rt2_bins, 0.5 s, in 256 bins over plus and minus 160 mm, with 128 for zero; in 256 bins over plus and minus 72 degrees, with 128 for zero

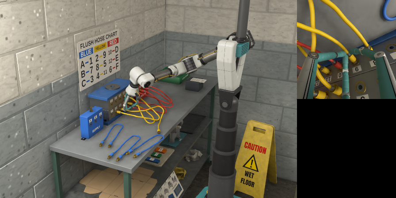R 657 84 55, 38 -10 -92, 77 59 25, 3, tips 0 -6 197, 12 6 199, -4 -2 196. Base. Camera -649 1847 1027, 50 -78 -38, -84 -54 1

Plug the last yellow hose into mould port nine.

0 135 129 129 128 128 128 168 128 128 128 128 128 128 128 128 128 128 128 128
